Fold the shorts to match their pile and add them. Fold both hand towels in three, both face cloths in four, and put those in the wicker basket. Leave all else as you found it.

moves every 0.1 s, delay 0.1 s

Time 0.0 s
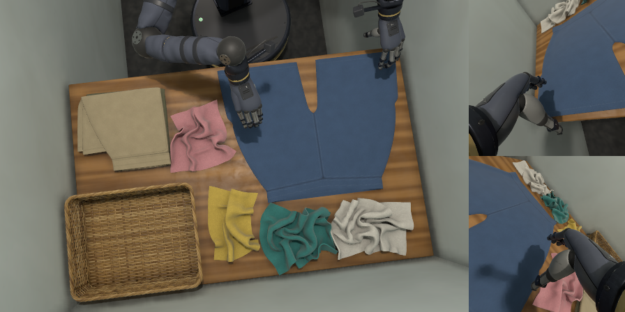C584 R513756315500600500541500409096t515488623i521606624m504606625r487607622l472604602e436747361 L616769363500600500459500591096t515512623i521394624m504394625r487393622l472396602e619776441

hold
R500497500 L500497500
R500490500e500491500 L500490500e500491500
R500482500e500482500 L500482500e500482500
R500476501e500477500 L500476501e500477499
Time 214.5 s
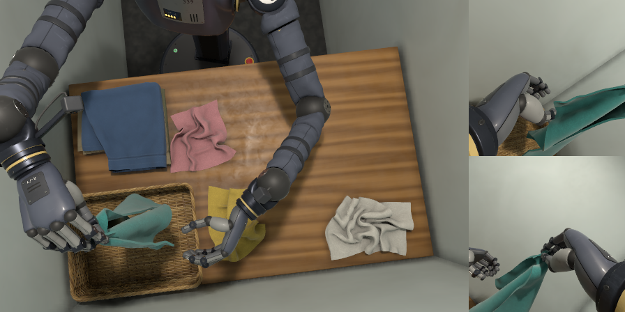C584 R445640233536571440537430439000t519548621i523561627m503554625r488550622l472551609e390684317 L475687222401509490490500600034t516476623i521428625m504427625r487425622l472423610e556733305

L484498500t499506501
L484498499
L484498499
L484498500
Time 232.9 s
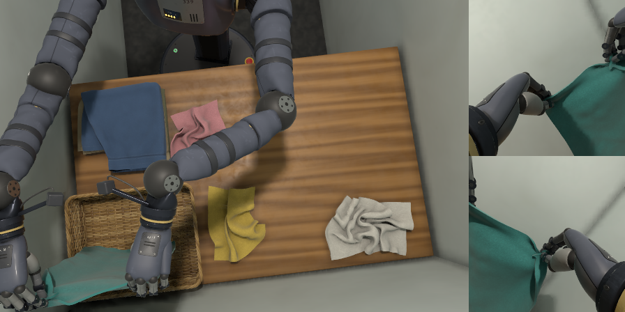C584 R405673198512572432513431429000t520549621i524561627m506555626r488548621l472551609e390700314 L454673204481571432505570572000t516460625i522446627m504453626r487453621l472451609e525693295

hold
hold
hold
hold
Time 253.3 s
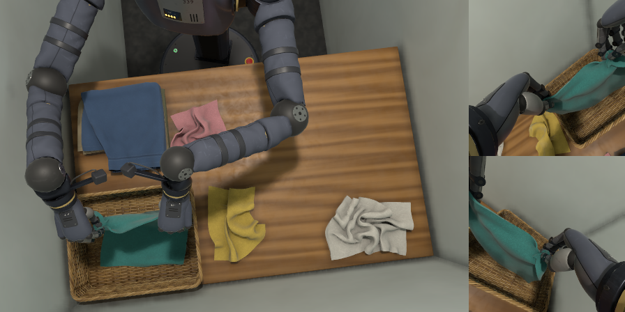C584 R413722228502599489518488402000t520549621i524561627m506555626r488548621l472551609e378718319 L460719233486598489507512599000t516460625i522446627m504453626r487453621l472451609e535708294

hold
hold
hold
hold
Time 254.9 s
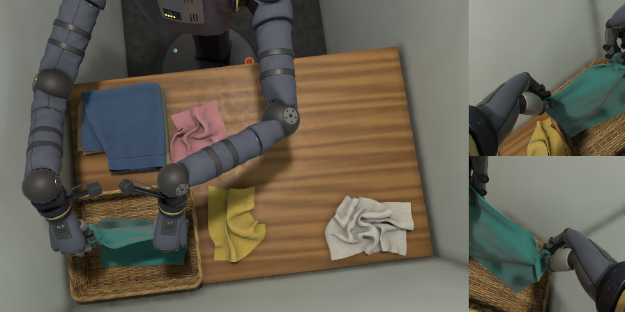C584 R408726218503598481515481403000t520549621i524561627m506555626r488548621l472551609e381720318 L456723219485596478507524597000t516460625i522446627m504453626r487453621l472451609e530710294

R499515487496501499500 L502515486496500500500e500507500
R499515487496501499500 L501515486496500500500e500504500
R498515488496501500500 L501515487496500500500e499507500
R498514488496500500500 L501515487496500500500e498508500
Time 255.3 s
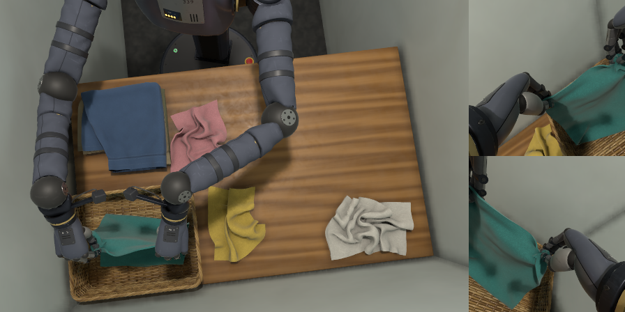C584 R408732212504597475514475404000t520549621i524561627m506555626r488548621l472551609e383723317 L456729213484595472507529595000t516460625i522446627m504453626r487453621l472451609e530713294

R498516488496500500500 L501515487497499500500
R498515487496501500500 L501514486496499500500
R498515487495501499500 L500515486495500500500
R498514487494500499500m499486492 L501515486494500500500
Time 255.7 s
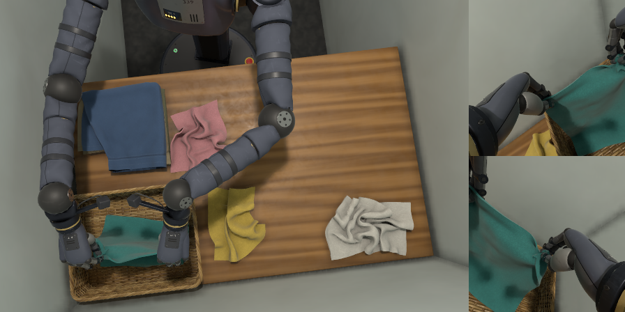C584 R407738206505595470514470406000t520549621i524561627m506555627r488548621l472551609e385725317 L456735207484593467507534594000t516460625i522446627m504453626r487453621l472451609e528716294

R498515488493500500500 L501515486494500501500
R498515488493501500500 L501515486494500501500
R497515487493501499500 L501515486494500500500
R497515487493500499500 L500515487493500500500
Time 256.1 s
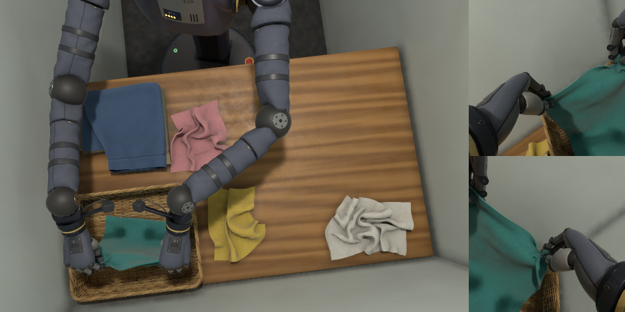C584 R407744200505592461513461409000t519549621i523561627m504555626r488548621l472551609e387729317 L455741200483590460507542591000t516460625i522446627m504453626r487453621l472451609e527720294

R498516488493500499500 L500515487493499500500
R498516488493500499500 L501515486494499500500
R498515488493500499500 L501515486494500501500
R498515488494501499500 L501515487494500501500
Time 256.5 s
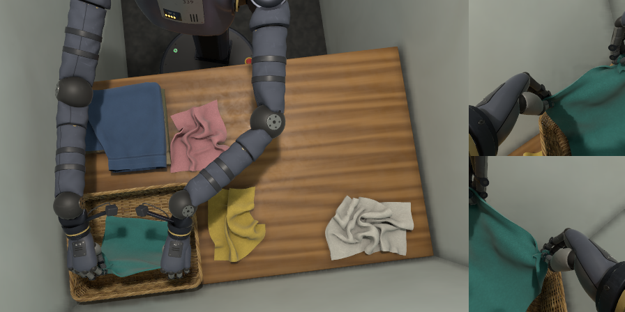C584 R406751195508588452513452413000t519549621i523562627m504555626r488548621l472551609e390731317 L455748194483586452506550586000t517459625i522446627m504453626r487453621l472451609e523724295

R498512490495501500500 L501512490495500500500
R498508492496500500500 L501509493496499500500
R498504496497500500500 L501504496
hold
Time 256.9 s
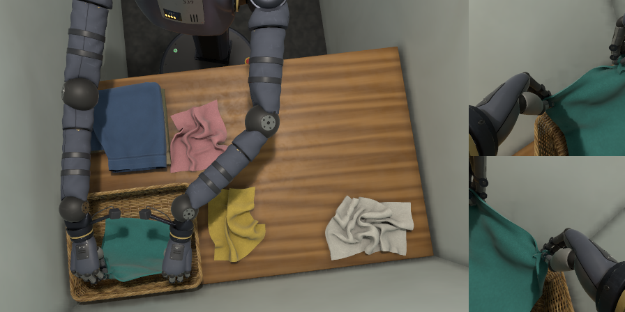C584 R406755190508584447512446417000t519549621i523562627m504555626r488548621l472551609e395730315 L454752190482582446506555583000t517459625i522445627m504452626r487453621l472451609e520728296

L502500500499500500500
L502500500
hold
hold
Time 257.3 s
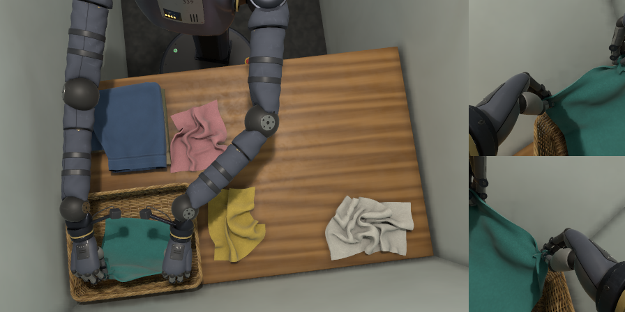C584 R406755190508584446512446417000t519549621i523562627m504555626r488548621l472551609e395730315 L455753190482582446506556582000t517459625i522445627m504452626r487453621l472451609e520728296

hold
hold
R499501504502500500500 L502500503501499499500
R499502507503500500500 L501502507502499499500
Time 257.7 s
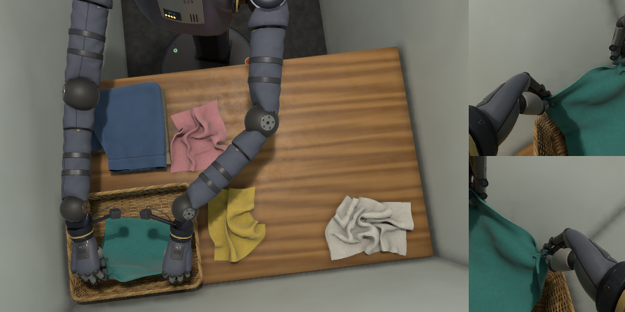C584 R406755190508584446512446417000t519549621i523562627m504555626r488548621l472551609e395730315 L454752190482582446506556583000t517459625i522445627m504452626r487453621l472451609e520728296

R499504511505500500500 L501504512503499498500
R500505515506499500500 L501506514504499498500e510500501
R500507516506499500500 L501507515504499498500
R500508515506499500500 L501508515504499498500
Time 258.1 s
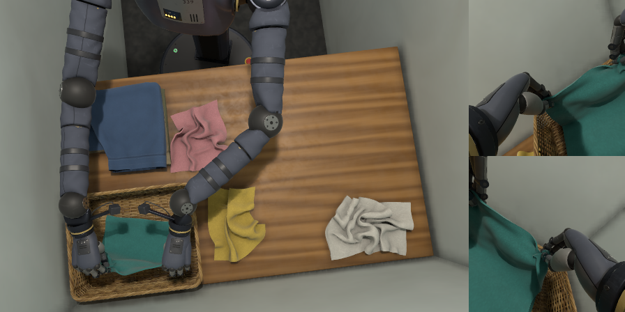C584 R406757196508588453513452413000t519549621i523562627m504555626r488548621l472551609e391734318 L454754195484585449506552585000t517459625i522446627m504453626r487453621l472451609e522729296

R499509515507499500500 L500510515504499498500
R500509514507499500500 L500509514504499498500
R500509514506499500500 L500509514504499498500
R500509514505499500500 L500510514504499498500
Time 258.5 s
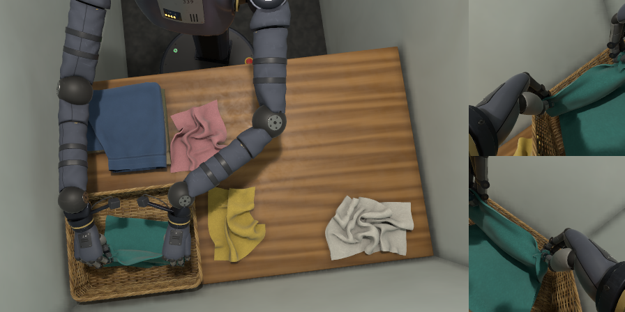C584 R406761202509592461514460409000t519549621i523562627m504555626r488548621l472551609e387737320 L454759202487588454506547588000t517459625i522446627m504453626r487453621l472451609e525731297

R499510514505499500500 L500511513503500499500
R499511513505499500500 L500511513503500499500
R500511512505499500500 L500511512503499498500
R500512512505499500500 L500512512503499498500
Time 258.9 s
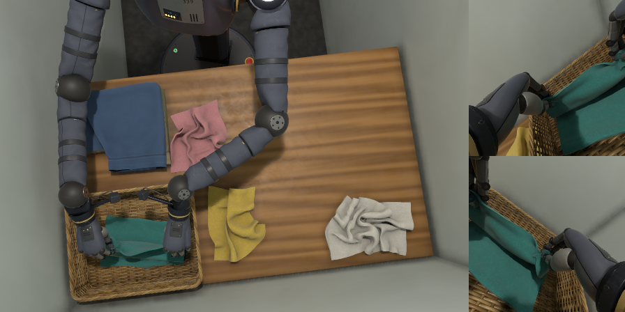C584 R406766208510594467515466407000t519549621i523562627m504555626r488548621l472551609e384741323 L454763208489590458506543590000t516459625i522446627m504453626r487453621l472451609e527733298

R500511511504499500500 L500513512503500499500e503502500
R500512511504500500500 L500513511503500499500
R500512511504500500500 L501512510503499498500
R500512510503499500500 L501513511503499498500
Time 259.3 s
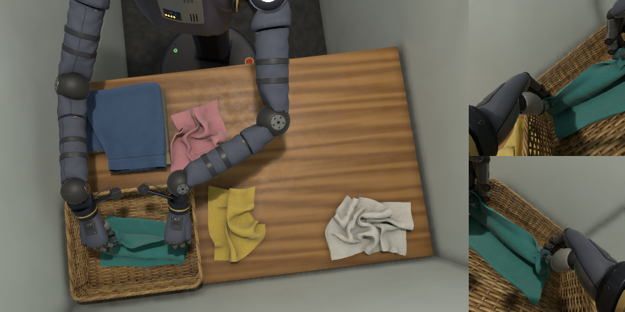C584 R406771213510596473516472405000t519549621i523562627m504555626r488548621l472551609e383744325 L454769213492592462506539592000t516460625i522446627m504453626r487453621l472451609e528735298

R500512510503499500500 L500514511503500499500
R500512510504500500500 L501514510503500499500
R500509507503500500500 L500511508
R500507505502499500500 L500507505501500499500
